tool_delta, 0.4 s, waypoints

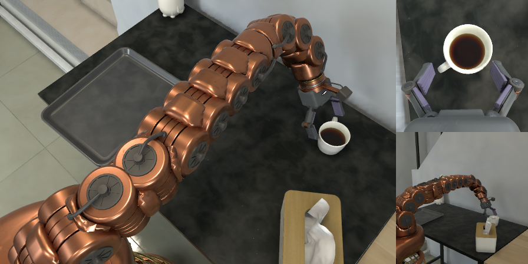R 301 871 552, 38 82 -43, -74 -1 -67, 96. Camera 929, -4 85 53, 100 5 0

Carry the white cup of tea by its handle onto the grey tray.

R492507514501500500494
